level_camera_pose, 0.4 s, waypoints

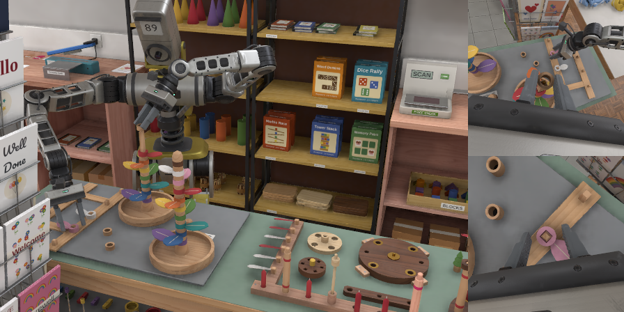R -502 900 1428, 25 88 -40, -86 1 -52, 52. L -287 610 1552, -54 69 -48, -66 0 75, 26. Base. Camera 1800, 0 42 91, 100 0 0
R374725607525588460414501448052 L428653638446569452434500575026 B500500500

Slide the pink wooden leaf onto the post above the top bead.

R374726607526588460415501448021 L428660638446569452434500575017
